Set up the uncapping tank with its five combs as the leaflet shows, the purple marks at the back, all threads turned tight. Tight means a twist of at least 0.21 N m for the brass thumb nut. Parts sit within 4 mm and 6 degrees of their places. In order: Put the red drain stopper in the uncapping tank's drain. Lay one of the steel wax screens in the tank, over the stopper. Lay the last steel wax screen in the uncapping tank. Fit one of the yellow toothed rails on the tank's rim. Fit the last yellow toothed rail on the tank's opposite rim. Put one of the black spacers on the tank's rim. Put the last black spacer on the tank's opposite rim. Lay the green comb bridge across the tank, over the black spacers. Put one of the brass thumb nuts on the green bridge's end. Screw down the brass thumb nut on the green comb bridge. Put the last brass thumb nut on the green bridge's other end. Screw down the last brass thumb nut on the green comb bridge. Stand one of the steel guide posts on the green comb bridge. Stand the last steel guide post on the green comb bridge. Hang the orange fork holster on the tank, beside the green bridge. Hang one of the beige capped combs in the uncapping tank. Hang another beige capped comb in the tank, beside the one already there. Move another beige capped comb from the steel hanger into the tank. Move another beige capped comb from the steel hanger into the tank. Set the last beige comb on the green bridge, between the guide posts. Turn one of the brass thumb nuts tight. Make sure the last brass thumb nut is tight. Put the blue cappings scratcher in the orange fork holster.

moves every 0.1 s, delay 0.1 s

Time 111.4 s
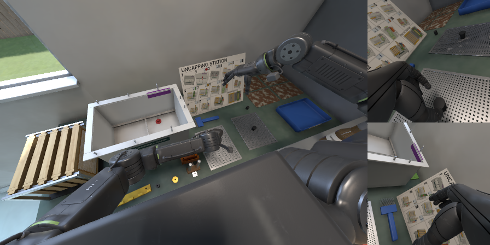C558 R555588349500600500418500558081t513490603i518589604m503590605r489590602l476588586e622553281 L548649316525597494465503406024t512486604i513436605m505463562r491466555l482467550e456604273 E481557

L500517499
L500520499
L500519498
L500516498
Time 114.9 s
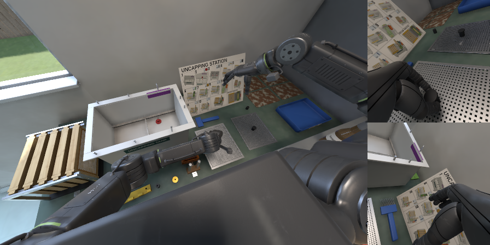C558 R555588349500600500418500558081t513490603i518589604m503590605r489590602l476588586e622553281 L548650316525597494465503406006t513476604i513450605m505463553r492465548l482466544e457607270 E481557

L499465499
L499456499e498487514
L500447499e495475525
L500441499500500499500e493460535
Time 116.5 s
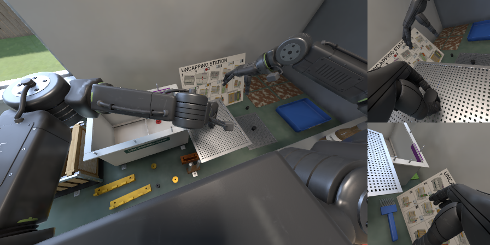C558 R555589349500600500418500558081t513490603i518589604m503590605r489590602l476588586e622553281 L523592311526596494465504406006t513475604i513450605m505462552r492464547l482465543e427549292 E481557

L458499545500500499500
L457498546
L451498539
L445498532
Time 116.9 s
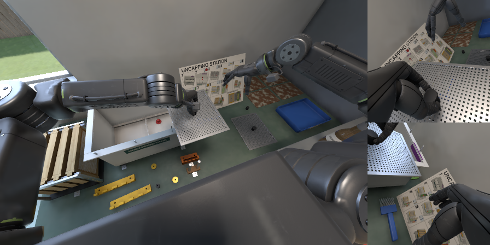C558 R555589349500600500418500558081t513490603i518589604m503590605r489590602l476588586e622553280 L507592326527596494465504406006t513475604i513450605m505462552r492464547l482465543e414550286 E481557

L441498524
L441498520
L444498516
L449499514
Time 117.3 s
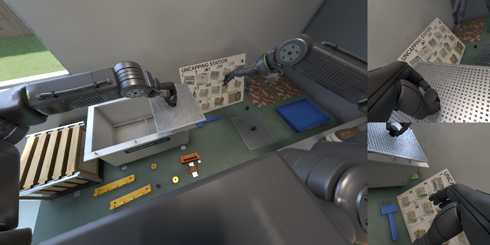C558 R556588349500600500418500558081t513490603i518589604m503590605r489590602l476588586e622553280 L487592335527596494465504406006t513475604i513450605m505462552r492464547l482465543e401550277 E481557

L460505511
L471512507
L484516503
L493516500
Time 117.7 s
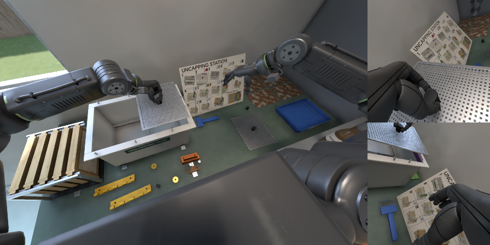C558 R556588349500600500418500558081t513490603i518589604m503590605r489590602l476588586e622553280 L475595338527596494465504406006t513475604i513450605m505462552r492464547l482465543e395553272 E481557

L498511499
L500507499
hold
hold
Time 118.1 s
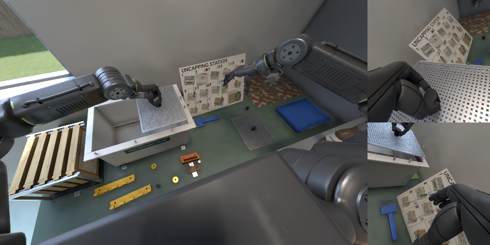C558 R556588349500600500418500558081t513490603i518589604m503590605r489590602l476588586e622553280 L475599338527596494465504406006t513475604i513450605m505462552r492464547l482465543e395555272 E481557

hold
L499499498
L499500497499500499500
L498502496498500499500
L498504496498501498500
L498505496498501499500
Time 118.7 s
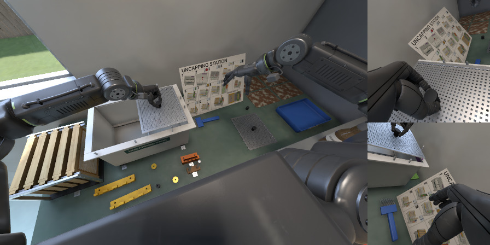C558 R556588349500600500418500558081t513490603i518589604m503590605r489590602l476588586e622553280 L475600338528596492465503406006t513475604i513450605m505462552r492464547l482465543e395556271 E481557

L498505496497501499500
L498504496497500499500
L499504496498500499500
L499505497499500499500
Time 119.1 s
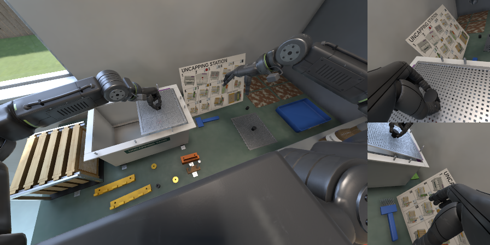C558 R556588349500600500418500558081t513490603i518589604m503590605r489590602l476588586e622553280 L474602337529595489465500406006t513475604i513450605m505462552r492464547l482465543e395557271 E481557

L499505498
L499505498
L499505498
L499505499
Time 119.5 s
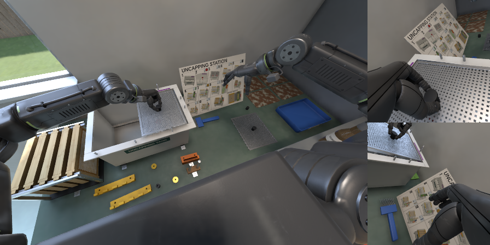C558 R556588349500600500418500558081t513490603i518589604m503590605r489590602l476588586e622553280 L474604336530595488464500407006t513475604i513450605m505462552r492464547l482465543e395558271 E481557

L499503500
L499501502
L498500502
L498500502
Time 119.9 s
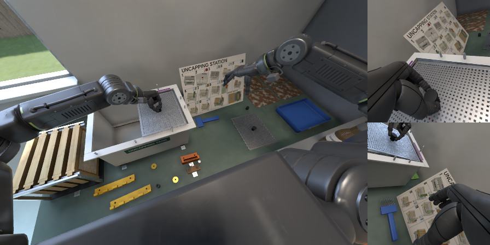C558 R556588349500600500418500558081t513490603i518589604m503590605r489590602l476588586e622553280 L474606337530595488464500407006t513475604i513450605m505462552r492464547l482465543e395559271 E481557

L498500501501500500500
L499501500502500501500
L500502499503500501500t502484495i502514496
L500503498504500501500
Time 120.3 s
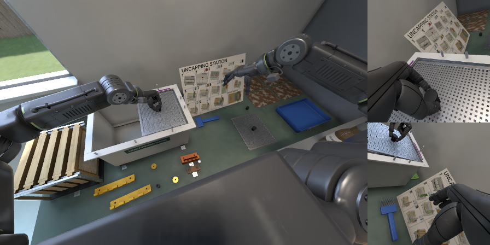C558 R556588349500600500418500558081t513490603i518589604m503590605r489590602l476588586e622553280 L474607338529595490464501407006t513475604i513450605m505462552r492464547l482465543e395559271 E481557

L500503497504500501500
L500503497503500501500
L500503497
hold
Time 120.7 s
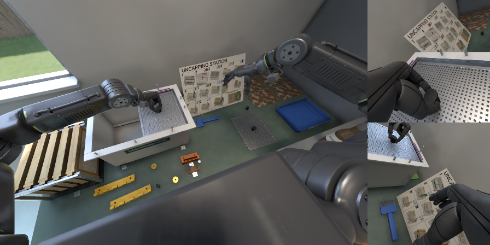C558 R556588349500600500418500558081t513490603i518589604m503590605r489590602l476588586e622553280 L474608338528596494464504407006t513475604i513450606m505462552r492464547l482465543e395560271 E481557

hold
hold
L500507499e501502501
L500517499e503507502
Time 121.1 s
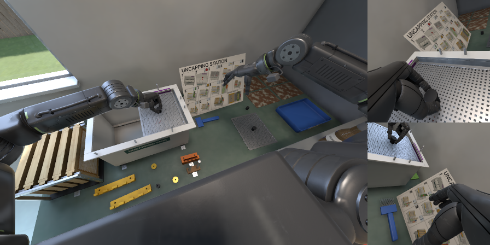C558 R556588349500600500418500558081t513490603i518589604m503590605r489590602l476588586e622553280 L474609337528596494464504407006t513475604i513450606m505462552r492464547l482465543e395561271 E481557

L501529499e505515502
L501535499501500500500e506520501
L501539499e507521501
L501540499e508522501
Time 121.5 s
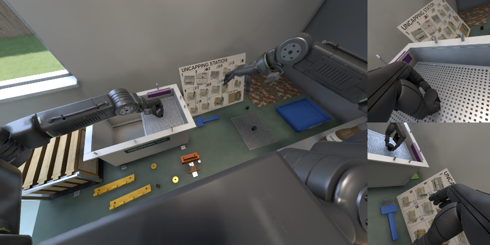C558 R556588349500600500418500558081t513490603i518589604m503590605r489590602l476588586e622553280 L474621338528596494464505407006t513475604i513450606m505462552r492464547l482465543e397566271 E481557

L501541499e509522501
L502540499
L501535499
L501528499
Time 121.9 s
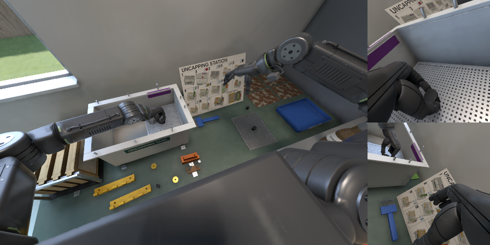C558 R556588349500600500418500558081t513490603i518589604m503590605r489590602l476588586e622553280 L475635338528596494464505407006t513475604i513450606m505462552r492464547l482465543e400574271 E481557

L500520499501499501500
L499515499
L499513499
L499512499500500500500
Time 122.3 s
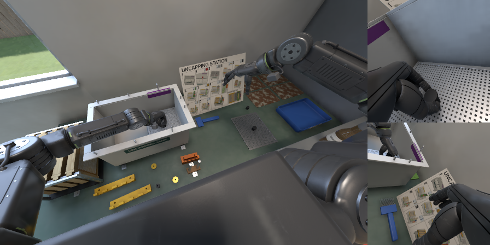C558 R556588349500600500418500558081t513490603i518589604m503590605r489590602l476588586e622553281 L475642338527596495465505406006t513475604i513450606m505462552r492464547l482465543e402578270 E481557

L500511498
L500508499
L500505499
hold
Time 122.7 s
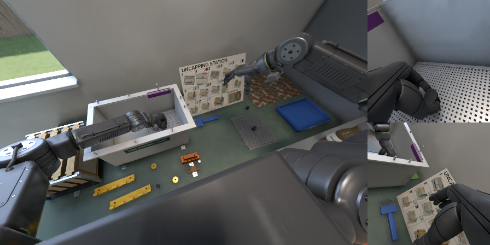C558 R556588349500600500418500558081t513490603i518589604m503590605r489590602l476588586e622553281 L475646338527596494465505407006t513475604i513450606m505462552r492464547l482465543e403580270 E481557

hold
Li503515494
Ri499500500m500494500r500499500
Ri498500500m500472495r500483501l501493503
Ri496500500m501453477r501456489l503469505
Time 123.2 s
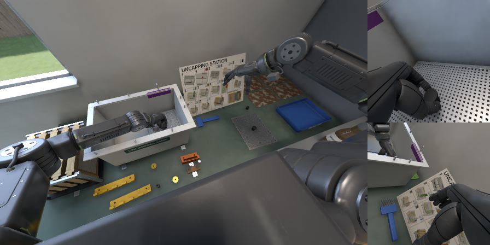C558 R556588349500600500418500558081t513490603i517589604m503579605r489585603l477586587e622553281 L475646338527596494465505407006t514475604i514450606m505462552r492464547l482465543e403580271 E481557

Ri496500500m502457464r502448464l506449488
Rm502477467r502465456l505455464
Rm501493482r501488469l504478461
Rm500498493l501497477
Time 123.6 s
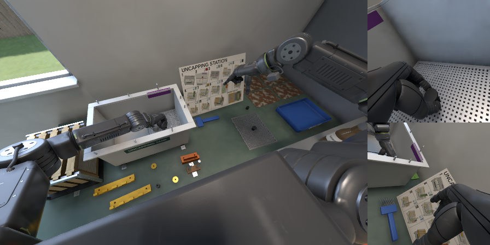C558 R556588349500600500418500558060t513489603i513588604m505537567r492534561l483532558e622553281 L475646338527596494465505407006t514475604i514450606m505462552r492464547l482465543e403580271 E481557

Rm500500495l500501493
R500500498t500502501i500497501r500500496l500501497 Lt501488496i501511496
R505505498500498500500t500508501i500492501 Lt500496499i500504499
R511512497500496500500t500511501i500488501l500500499 L499498499t500501500i500499500
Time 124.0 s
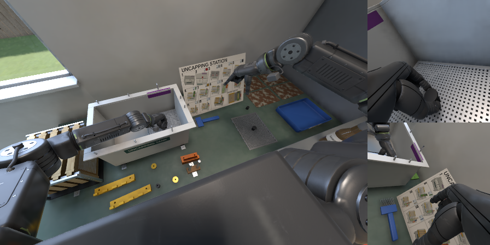C558 R556588349500600500418500557056t513491604i513584606m505537562r491533556l482533550e622553280 L475646338527596494465505407007t514475604i514449606m505462552r492464547l482465543e403580271 E481557

R521522496500492500500t500512501i500490500 L499491499t500501500i500499500
R528531494500489501500 L498482499t500502500i500499500
R535538493500487501500i500494499e504514483 L494469496t500502500i500499500e488480499
R538541493501487501500t500503498i500491499e503513484 L487460492501500501500t500504500i500494499m500500502r500500501l500500501
